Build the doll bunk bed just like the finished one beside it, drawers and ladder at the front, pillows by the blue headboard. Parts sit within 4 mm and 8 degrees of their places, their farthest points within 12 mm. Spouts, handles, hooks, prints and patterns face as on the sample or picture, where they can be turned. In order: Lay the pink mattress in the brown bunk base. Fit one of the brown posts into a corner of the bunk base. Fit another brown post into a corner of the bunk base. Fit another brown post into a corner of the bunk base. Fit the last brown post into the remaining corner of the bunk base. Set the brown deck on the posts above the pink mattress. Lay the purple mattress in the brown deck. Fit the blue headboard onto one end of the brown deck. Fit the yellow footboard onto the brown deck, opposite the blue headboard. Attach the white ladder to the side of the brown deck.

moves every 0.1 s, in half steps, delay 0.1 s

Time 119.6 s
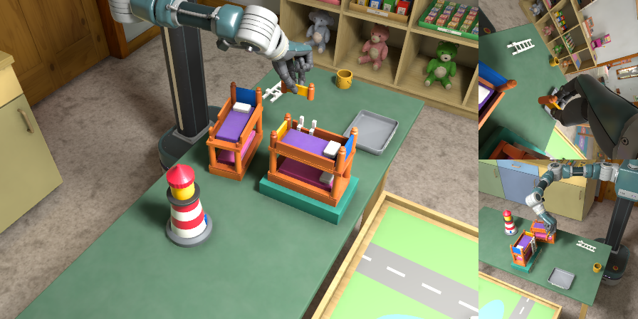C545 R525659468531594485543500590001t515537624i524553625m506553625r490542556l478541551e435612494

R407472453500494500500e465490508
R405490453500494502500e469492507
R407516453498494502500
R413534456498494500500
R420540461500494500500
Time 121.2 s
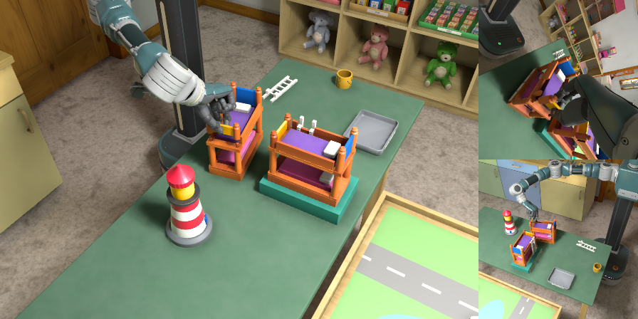C545 R483669446533594488533500594001t515537624i524553625m506553625r490542556l478541551e422615497

R501508504
R499510504502500500500
R499508504
R501506504
R501504504
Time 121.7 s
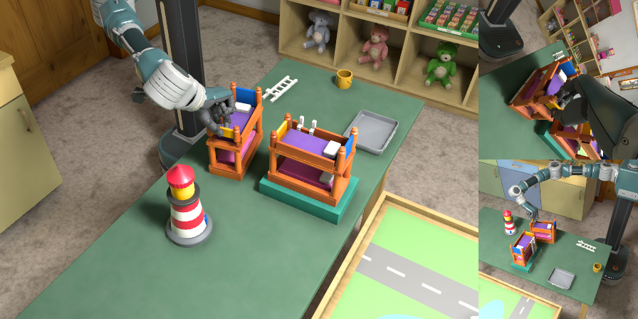C545 R483672446533594492533497594001t515537624i524553625m506553625r490542556l478541551e424616496

R498504502
R498504502
R501506504
R501508504
R499508504
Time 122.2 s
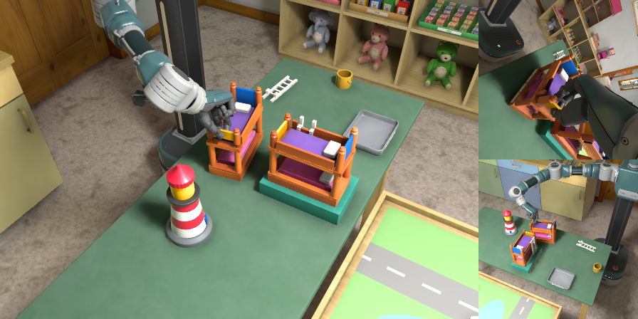C545 R483673446533594492533497594001t515537624i524553625m506553625r490542556l478541551e425616496

R499510504
R499514504
R500518502500498502500
R500518502e518502497
hold
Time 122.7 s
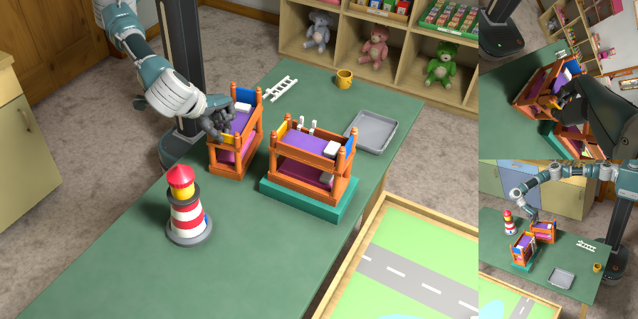C545 R483676446533594492532497595000t515537624i524553625m506553625r490542556l478541551e426617496

hold
hold
R500508502t501511497i499495498m500495498
R500504502t500499500i500499500m500499500
R500500500500500500500i500501500m500501500
R498494500t500499500i500502500m500502500
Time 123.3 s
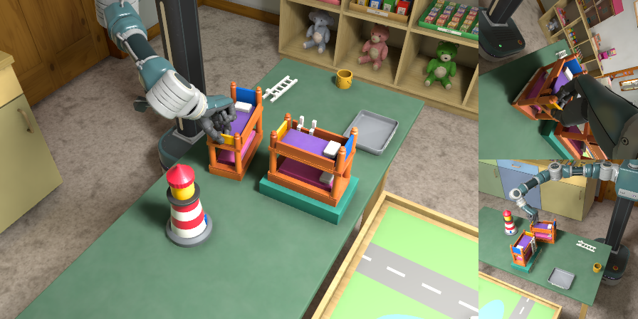C545 R483677446532594492532497595002t514536624i524553625m506553625r490542556l478541551e427617495

R498480500t500499500i500503500m500502500
R498464502t500498500i500503500m500503500
R499454504t500497500i500503500m500503500
R499456506t500499500i500503500m500503500
R501470504i500503500m500503500r500498503l501498503
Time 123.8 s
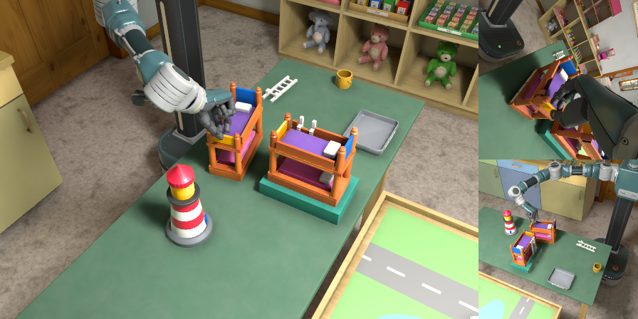C545 R483671446532594492532497595009t514533624i524557625m506557625r490542556l478541551e426615496

Rt501500500m500503500r500498506l500498505
Ri500502500r500499505l500499504
Rr500500503l500500502
Rr500500502l501500502
Rr500500502
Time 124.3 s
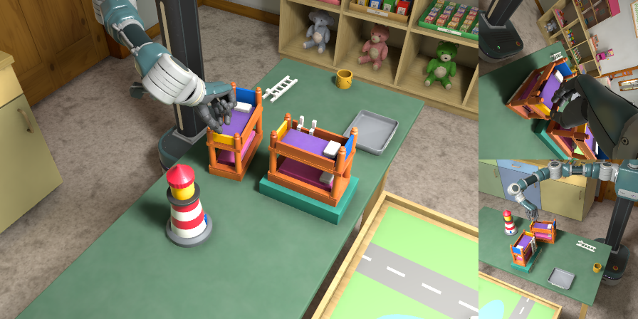C545 R483667446532594492532497595013t515533624i524561625m506561625r490540562l478539556e426614496

R499498506r500500502
Rr500500502l500500502
Rr500500502
Rr500500502l500500502
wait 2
Rt500499501i500502501
Rt499489502i499513503m500493494
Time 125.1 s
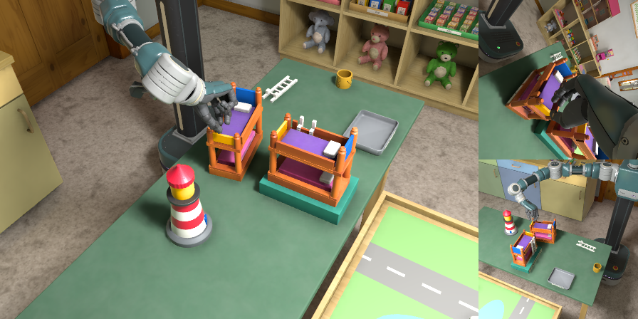C545 R483667446532594492532497595013t515533624i524561625m506561625r490540566l478539559e425614496

Rt499474502i497528502m499482476
Rt500463499i494536499m500485461
Rt501466497i495531496m500493461
Ri494517495m501499477
Rm501499491
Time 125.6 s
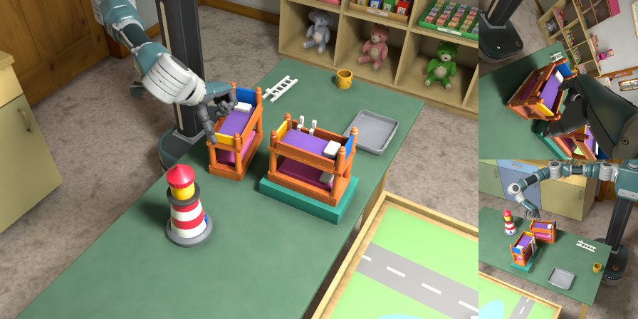C545 R483667446532594492532497595065t515493625i518602625m506544582r490540566l478539559e425614496

Rm501500495
hold
hold
hold
hold
R505494517500494502500t500507501i500498500
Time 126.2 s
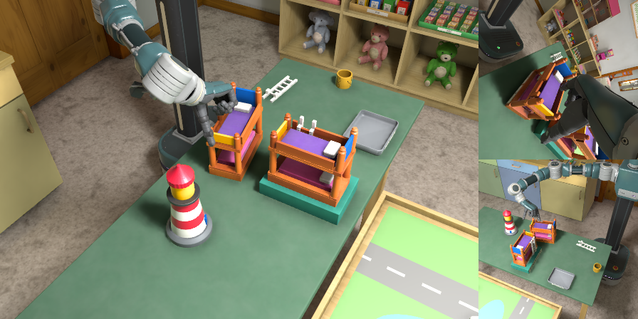C545 R483667446532594492532497595069t515488623i515601625m507544574r490540566l478539559e425614496

R511488531501488504500t500513501i500493500
R517482544499482504500t500515501i500491500
R521480555499476506500t500513500i500493499
R527476566501470508500t500506500i500491499
R533474576502466510500t500506500i500496500e510488496
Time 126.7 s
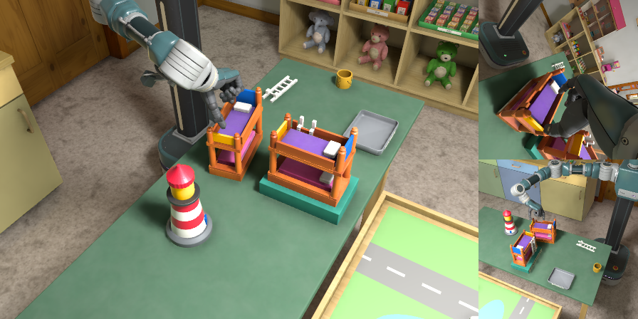C545 R487664456529596497517498598047t515505624i515590626m507544574r490540566l478539559e424613496

R536474581500464510500i500495500e513488496
R534478583500464510500t500507500i500496500
R534484583500464510500t500501500i500498500
R537488585500462510500t500506500i500494500r500500499
R537496585497462509500t500498500i500501500r500499500
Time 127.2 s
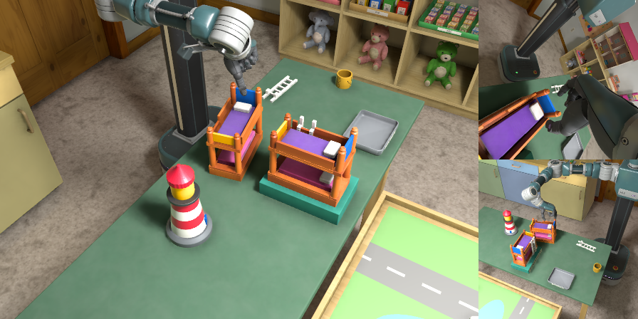C545 R496659477520598504485499599037t515511624i515583625m507544574r490540566l478539559e427611495

R537508585497464509500r500500501
R535528585495464509500i500503500r500500501
R534548583495464509500
R534564580495464509500e556504493
R533574578495466509500e560504496
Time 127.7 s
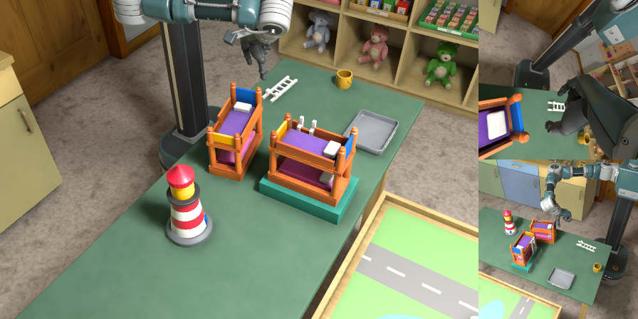C545 R505666499510599506453500588039t515510624i515584625m507544574r490540567l478539559e437613494

R533576576495468507500
R531576574495470505500
R528570568495472505500
R522562561495474505500
R521552551496478503500
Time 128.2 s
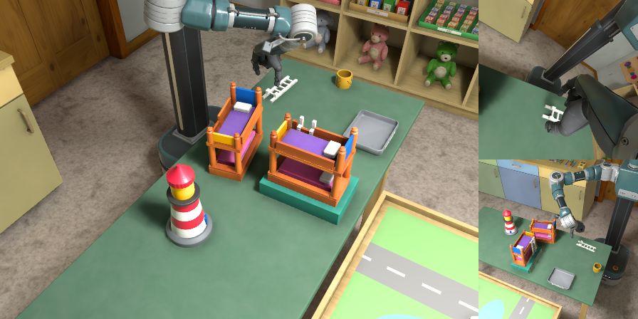C545 R513686517502600503430499571039t515510624i515584625m507544574r490540567l478539559e454618493

R515544544496482501500e544516509
R511538531498488500500
R505530517498492500500
R501518508
R501506504500500500500
